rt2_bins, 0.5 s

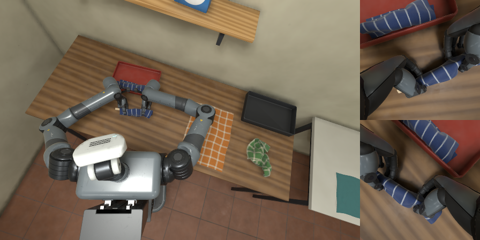R 457 -15 32, -75 21 -62, 65 6 -76, 14, tips 17 28 124, 25 59 125, 6 58 124, -13 40 66. L 454 98 34, -74 -21 -63, -64 -3 77, 14, tips 16 -29 124, 25 -60 124, 6 -60 125, -13 -40 65. Base. Camera 16 -136 1146, 33 -10 -94, 1 -99 11

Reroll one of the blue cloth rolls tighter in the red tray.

0 140 128 125 128 128 128 228 128 128 128 128 128 128 128 128 128 128 128 128 141 128 125 128 128 128 227 128 128 128 128 128 128 128 128 128 128 128 128 128 128 128
